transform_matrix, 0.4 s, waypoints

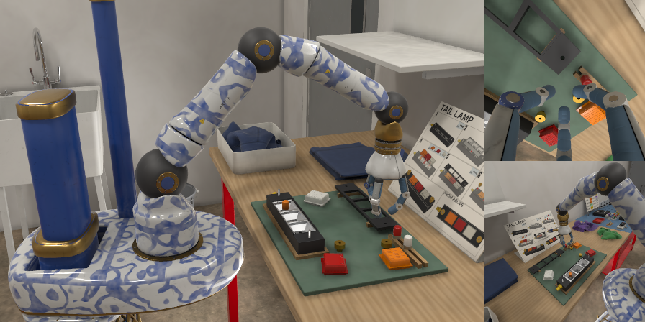R 568 95 95, -2 0 -100, 43 -90 -1, 30, tips 0 -23 147, 20 11 146, -20 11 146. Base. Camera 243 -1056 676, -1 93 -36, 100 0 -3
matrix: 0.902 0.432 -0.018 0.568 0.432 -0.902 -0.002 0.095 -0.017 -0.006 -1.000 0.095; gripper: 0.030; thumb: 0.000 -0.023 0.147; index: 0.020 0.011 0.146; middle: -0.020 0.011 0.146
base: 0.000 0.000 0.000

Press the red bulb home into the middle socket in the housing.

matrix: 0.937 0.348 -0.007 0.603 0.348 -0.937 0.004 0.076 -0.005 -0.006 -1.000 0.082; index: 0.020 0.012 0.146; middle: -0.020 0.012 0.146
